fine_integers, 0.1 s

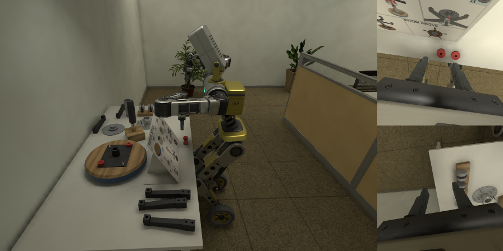R 231 -570 273, 20 0 -98, -16 99 -4, 52. L 250 42 155, 0 0 -100, -2 -100 0, 52. Base. Camera 217 1204 839, -1 -86 -51, -100 0 1
23092,-57009,27296,-2425,29263,-272,5230,25043,4155,15518,-31395,339,0,5241,0,0,0

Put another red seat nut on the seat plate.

23068,-57010,27288,-2427,29263,-269,5230,23115,3548,11047,-31377,1214,-4,5241,-10,-2,0
